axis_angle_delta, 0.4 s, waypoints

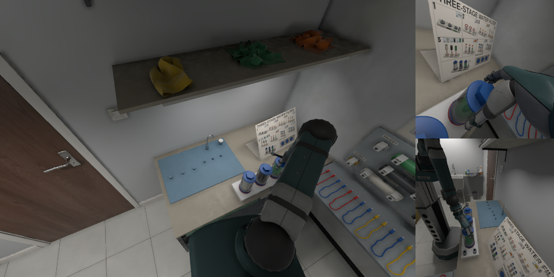R 500 -413 183, 7 6 -100, 61 -79 0, 96, tips 15 -9 124, 24 105 124, 6 103 125. Base. Head -10 49. Camera 17 159 1078, 65 -11 -75, -17 -98 0

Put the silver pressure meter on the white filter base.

position: 0.5 0.9 4.8; rotation: 0.02 0.02 1.00 1.0; thumb: -0.1 0.0 0.0; index: 0.0 -0.2 0.0; middle: 0.0 0.0 0.0
base: 0.0 0.0 0.0
